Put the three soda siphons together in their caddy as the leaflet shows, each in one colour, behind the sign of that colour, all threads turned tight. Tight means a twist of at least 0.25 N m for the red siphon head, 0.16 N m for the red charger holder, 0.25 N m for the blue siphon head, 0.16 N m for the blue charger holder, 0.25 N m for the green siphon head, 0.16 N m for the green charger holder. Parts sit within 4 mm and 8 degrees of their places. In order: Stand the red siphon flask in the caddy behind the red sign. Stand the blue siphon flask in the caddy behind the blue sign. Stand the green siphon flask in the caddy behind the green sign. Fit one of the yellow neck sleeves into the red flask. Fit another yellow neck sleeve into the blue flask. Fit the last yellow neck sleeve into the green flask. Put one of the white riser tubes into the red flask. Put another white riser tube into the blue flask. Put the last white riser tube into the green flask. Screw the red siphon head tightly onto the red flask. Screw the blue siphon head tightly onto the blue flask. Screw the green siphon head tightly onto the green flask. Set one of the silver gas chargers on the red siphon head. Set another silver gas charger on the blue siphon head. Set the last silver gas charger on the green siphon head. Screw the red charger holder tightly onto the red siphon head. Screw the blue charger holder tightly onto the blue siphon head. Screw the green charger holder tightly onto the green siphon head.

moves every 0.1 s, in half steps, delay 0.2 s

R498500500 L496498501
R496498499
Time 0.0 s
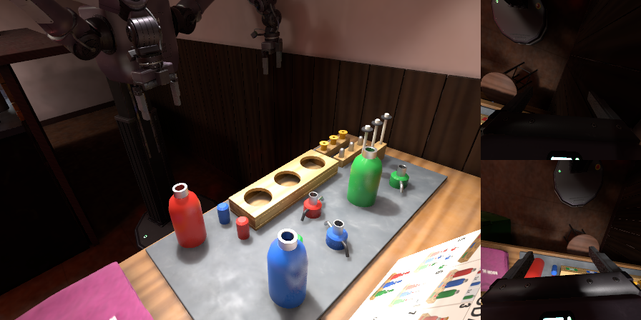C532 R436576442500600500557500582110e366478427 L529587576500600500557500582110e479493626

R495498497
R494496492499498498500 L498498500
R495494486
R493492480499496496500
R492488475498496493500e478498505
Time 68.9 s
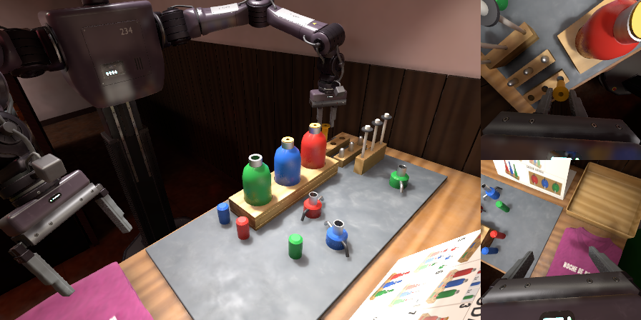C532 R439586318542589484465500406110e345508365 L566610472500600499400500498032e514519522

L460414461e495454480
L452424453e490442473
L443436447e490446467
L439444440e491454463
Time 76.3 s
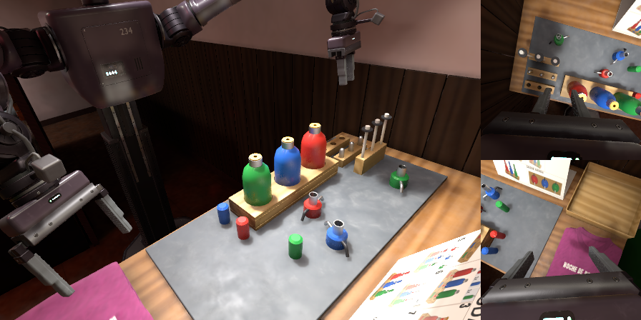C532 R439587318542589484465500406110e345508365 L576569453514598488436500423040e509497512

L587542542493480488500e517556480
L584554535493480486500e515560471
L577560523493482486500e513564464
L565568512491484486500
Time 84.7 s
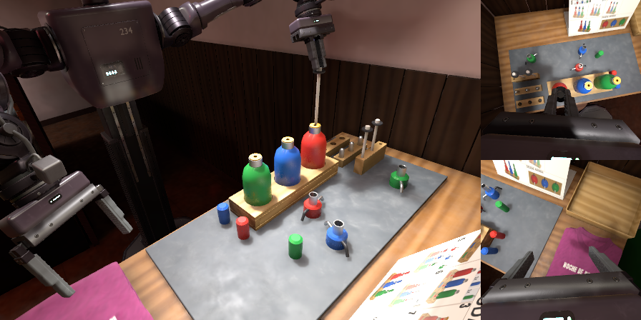C532 R440587318542589484465500406110e345508365 L551554444518591463410500457013e507504535

hold
hold
hold
hold
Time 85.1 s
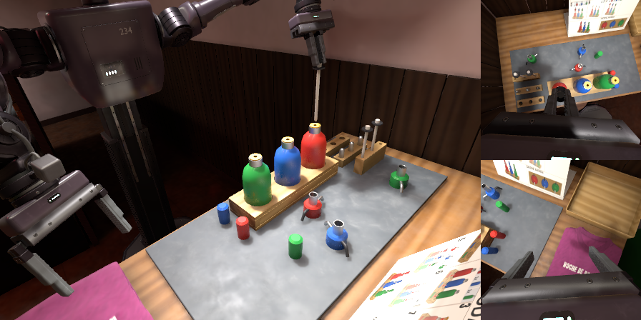C532 R439586318542589484465500406110e345507365 L550551444518591463410500457013e507503535

L496502499
L495506497
L496510499
L498512501
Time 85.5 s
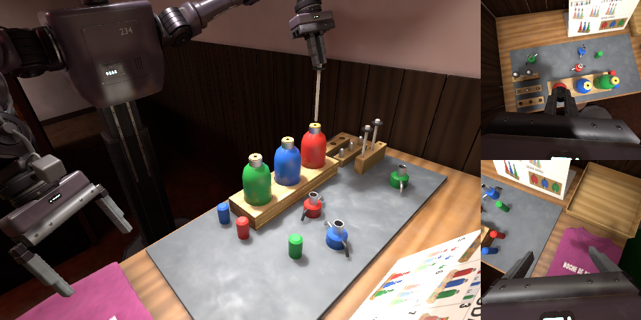C532 R439587318542589484465500406110e345507365 L550552444518591463410500457013e507503535

L498514501
L498514501
L497510503
L498504501
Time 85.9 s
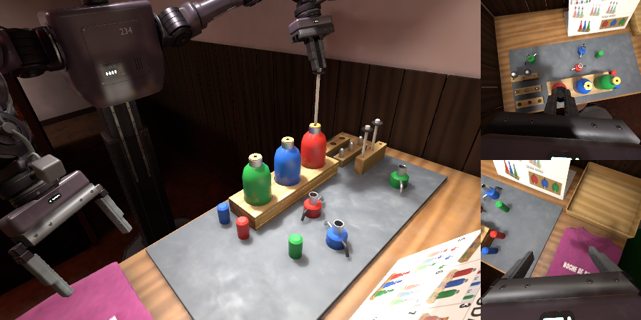C532 R439587318542589484465500406110e345507365 L550555443518591463410500457013e507504535

L498500501
hold
hold
L498512501
L498526501
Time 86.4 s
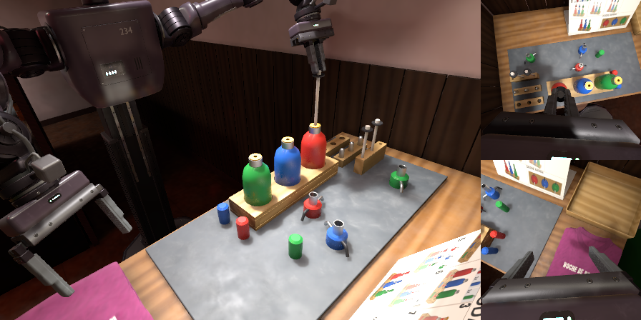C532 R439587318542589484465500406110e345507365 L550557444518591463410500457013e507505536

L499538504
L499546504
L498556501e501510502
L498562501
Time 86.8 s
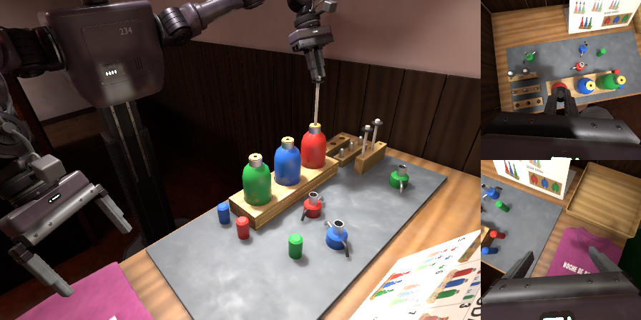C532 R439587318542589484465500406110e345507365 L550562444518591463410500457013e508507536

L498560501498500500500
L496564501e507526498
L498564501e508526494
L500560502
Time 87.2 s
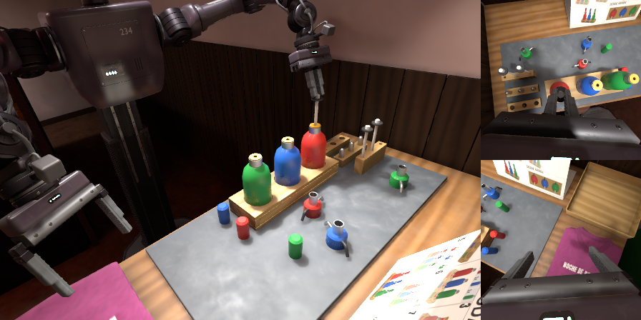C532 R439587318542589484465500406110e345508365 L550575444518591463410500457013e508511538

L498550501
L498540501
L498528501
L497520503e504508493
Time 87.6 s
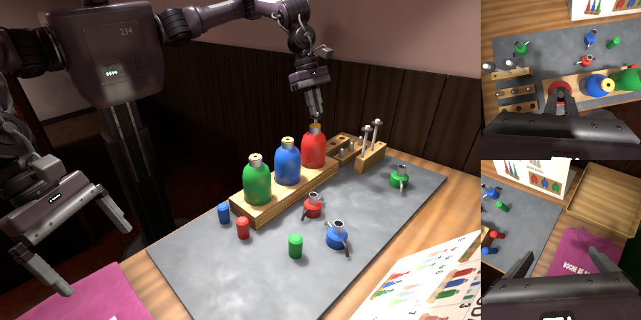C532 R440587318542589484465500406110e345508365 L550589444518591463410500457013e509516538

L497510503e504508493
L498504501e504506493
Le504502491
hold
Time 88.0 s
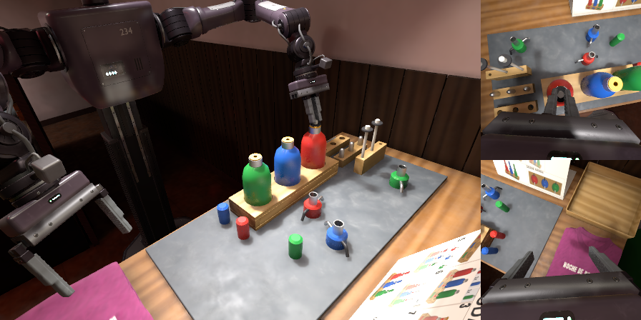C532 R439587318542589484465500406110e345508365 L550594444518591463410500457013e509518538

L498498501
hold
L498498501500500500527
hold
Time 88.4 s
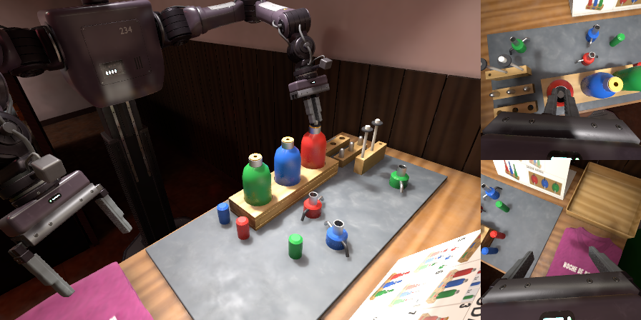C532 R439587318542589484465500406110e345507365 L550595444518591463410500457013e509518538

hold
hold
hold
hold
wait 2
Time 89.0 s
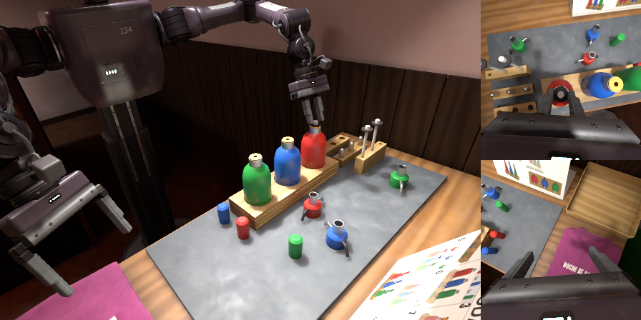C532 R439587318542589484465500406110e345507365 L550595444518591463410500457036e509518538

L497496503
L496480509500498500500
L496464516500496500500
L513462522500490500500
L539468524500482500500
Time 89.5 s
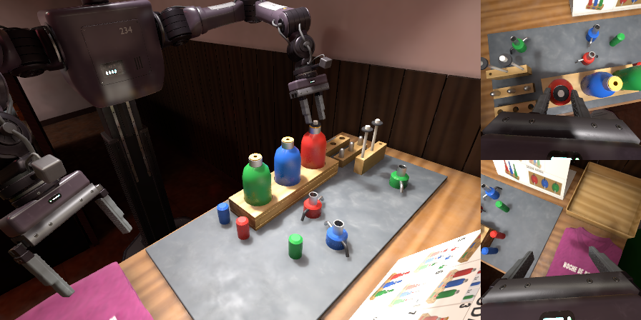C532 R439587318542589484465500406110e345507365 L550593445518591463410500456040e509518539

L566478524500478500500
L585490523500478500500
L594500521500480500500e511482462
L596504521500482498500
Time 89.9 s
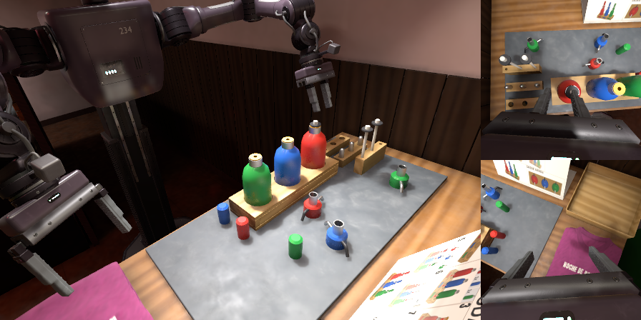C532 R439586318542589484465500406110e345507365 L559586450522591465416500446040e509518539

L596506519500482498500
L592512518500482500500
L587518513500480498500
L580526509500480498500
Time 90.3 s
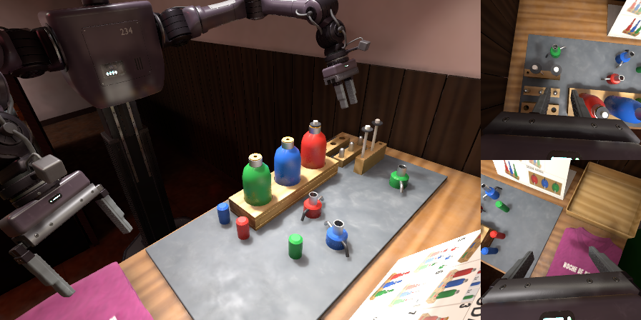C532 R440587318542589484465500406110e345508365 L581588454526591469425499434040e511515530

L557528504500484498500
L533526498500486498500
L515514499
hold
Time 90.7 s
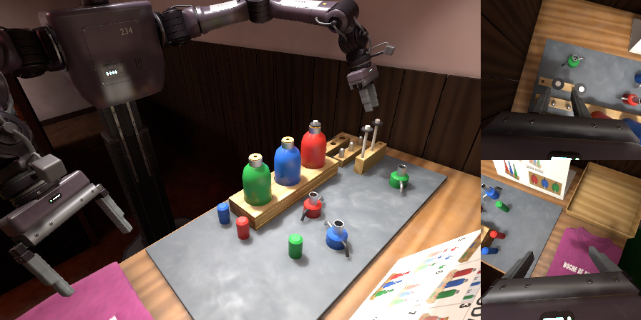C532 R440587318542589484465500406110e345508365 L598593456530591473435500424040e514517516

L495498503
hold
L496500499
L501512496
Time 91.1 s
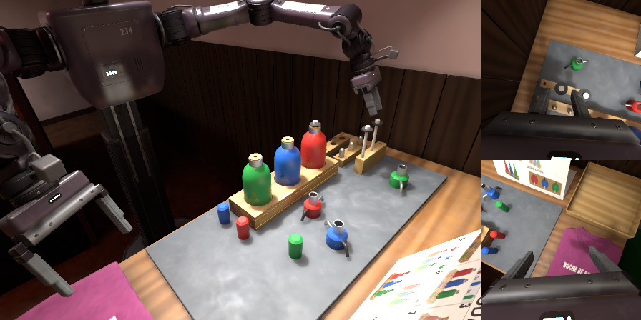C532 R439586318542589484465500406110e345508365 L601595456532591474437500422040e515518513

L504524493
L504530493
L505526495
L501514496
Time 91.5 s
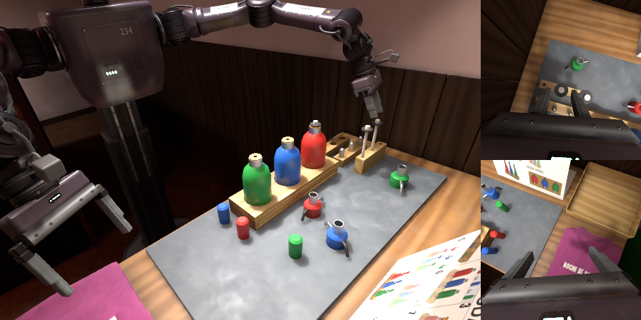C532 R439587318542589484465500406110e345508365 L601597455532591474438500422040e515520511

hold
hold
L497496503500500500469
hold
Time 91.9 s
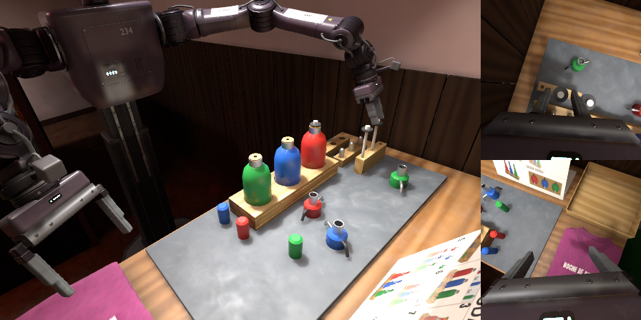C532 R440587318542589484465500406110e345508365 L603603454532591474437500422040e515522508

L496498501
hold
hold
hold
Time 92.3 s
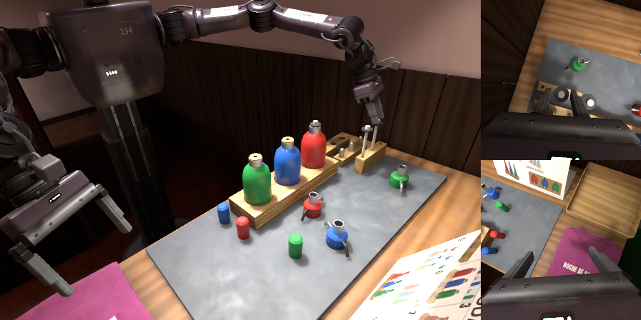C532 R439587318542589484465500406110e345508365 L603602454532591474437500422030e515522508

L495492503
L495472503
L496448501500498500496
L496420501500500500500
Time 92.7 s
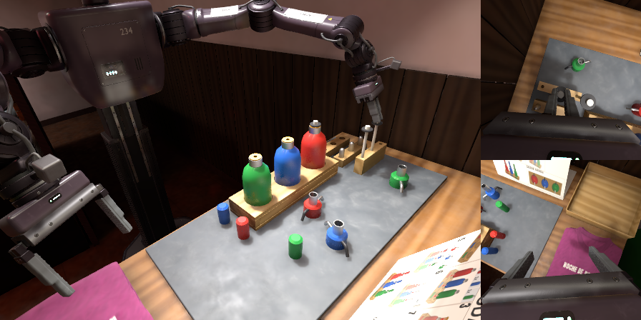C532 R439587318542589484465500406110e345508365 L603602454532591474437500422013e515522508

L493400502
L491394502500504500500
L487394501500510500500
L478394497500512500500
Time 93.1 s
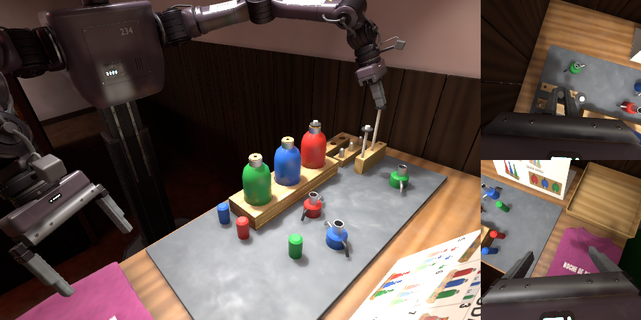C532 R440587318542589484465500406110e345508365 L603586454532591474437500422012e514515509

L468398494500514500500
L454404493500516500500
L439412489500516500500
L424424483500518500500
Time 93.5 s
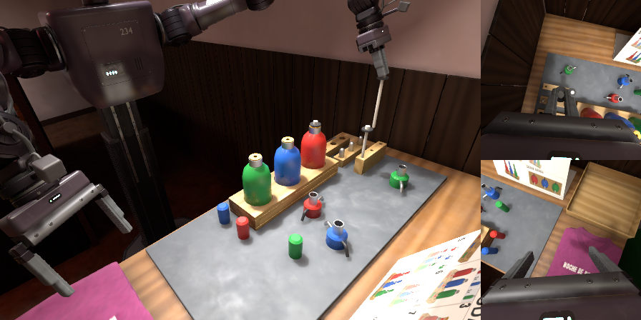C532 R440587318542589484465500406110e345508365 L600565453530591472432500427012e512505509

L413440479500520500500
L406456473502520500500
L401470468501520502500e490484524
L398482463500520502500e490486522
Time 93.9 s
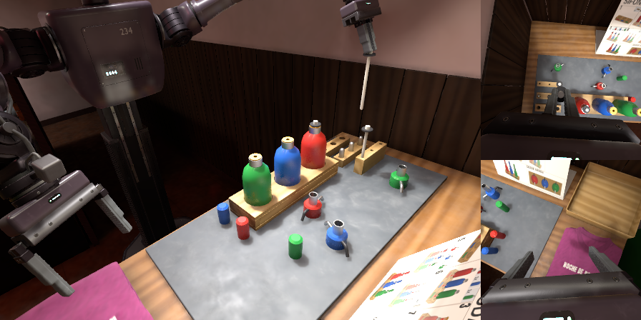C532 R439587318542589484465500406110e345508365 L584546449526591467421500438012e509498518

L398490461500520500500e489486520
L399498459500518500500e493490511
L397504458500518502500e497496503
L399510457500520502500e500500498
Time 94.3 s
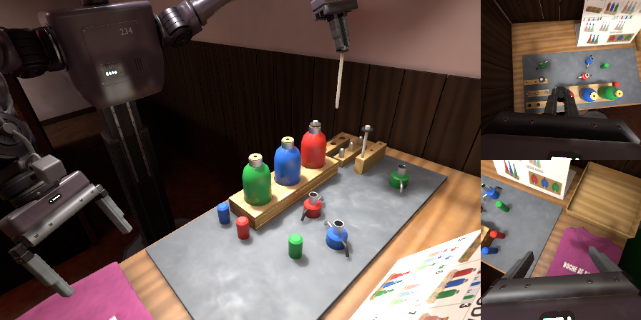C532 R439587318542589484465500406110e345508365 L562541441521591465413501451012e506495525

L402516455500520502500e502500490
L408524455500520502500e503502486
L417530459500522500500e504502483
L439532471500520500500
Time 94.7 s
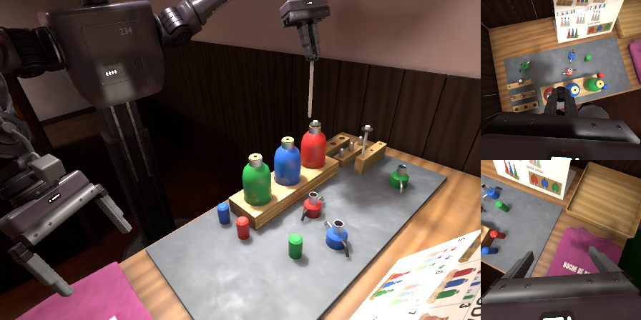C532 R439587318542589484465500406110e345508365 L540543431515591462407500464012e506495526

L463532485498516501500
L483520494498510501500
hold
hold
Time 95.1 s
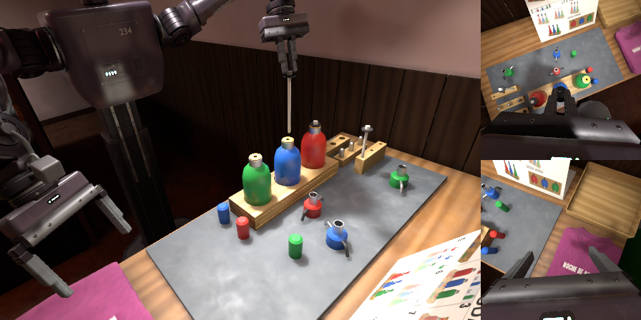C532 R439587318542589484465500406110e345508365 L526551424509591460402500478012e507496525

hold
L499502504
L499506504
L500510502
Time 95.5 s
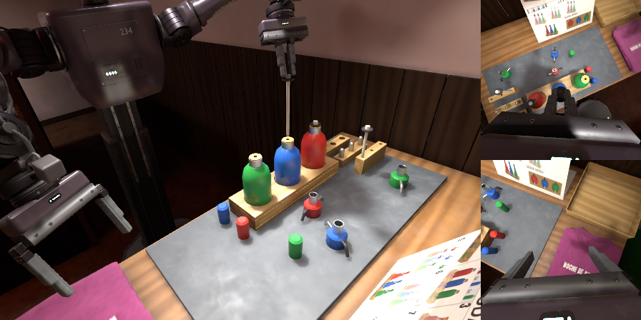C532 R439587318542589484465500406110e345508365 L526552423508591460402500480012e507496525

L500512502
L498514501
L497514503
L497510503
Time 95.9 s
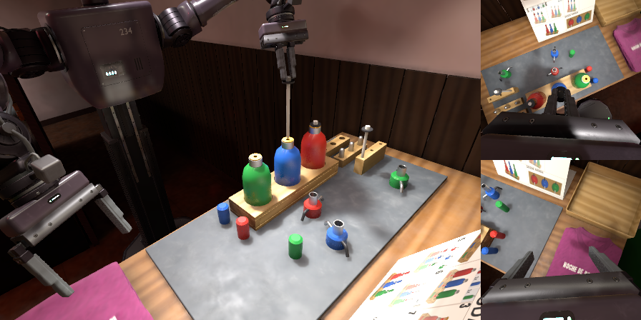C532 R439587318542589484465500406110e345508365 L526554424508591460402500480012e508497525

L500506502
L500502502
hold
hold
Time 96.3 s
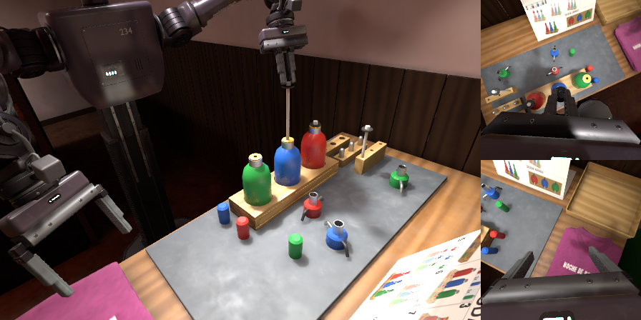C532 R439587318542589484465500406110e345508365 L526557424508591460402500479012e508499525

L498512501
L498526501
L500538502
L499546504
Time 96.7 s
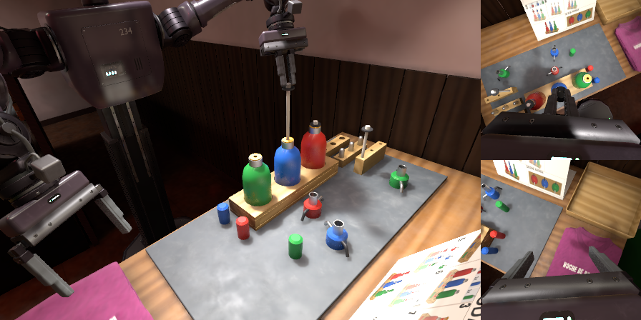C532 R439587318542589484465500406110e345508365 L526559424508591460402500479012e508499525

L500556502
L498562501e506512493
L498564501
L500562502
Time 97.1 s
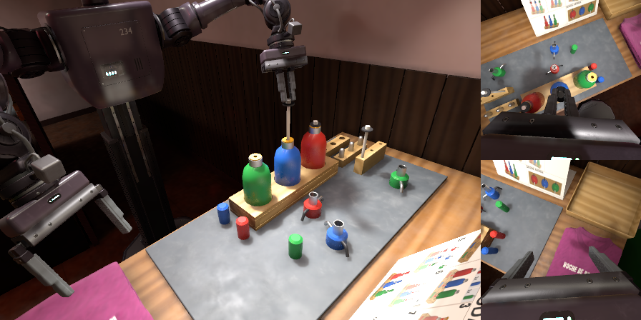C532 R439587318542589484465500406110e345508365 L526570424508591460402500479012e510503526

L499564504
L497560503
L498552501
L498540501
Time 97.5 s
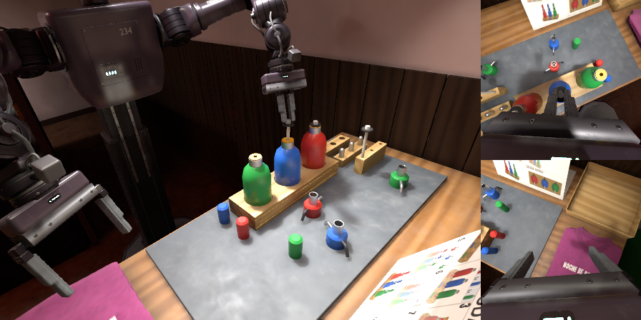C532 R439587318542589484465500406110e345508365 L526585424508591460402500479012e511507525

L498528501e506520491
L500518502
L499512504
L500504502
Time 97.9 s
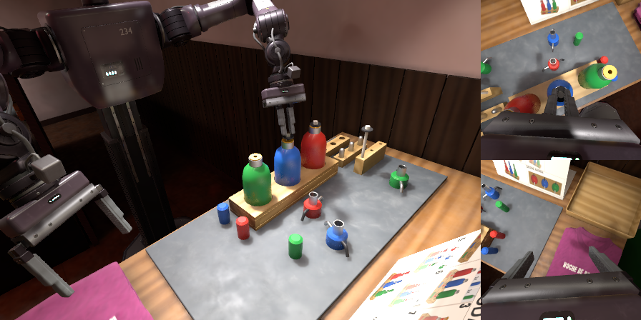C532 R439587318542589484465500406110e345508365 L526593423508591460402500480012e512511524

hold
hold
L498498501500500500528
hold
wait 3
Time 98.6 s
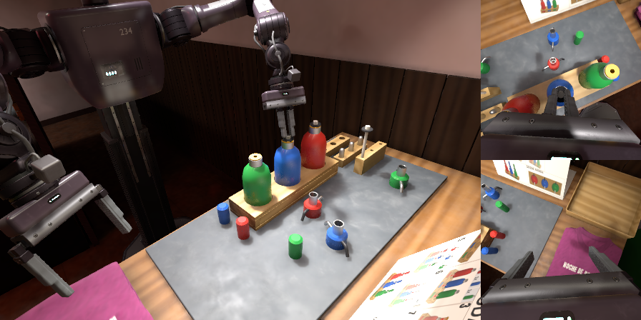C532 R439587318542589484465500406110e345508365 L526595423508591460402500479012e513512524

hold
hold
hold
L499496504
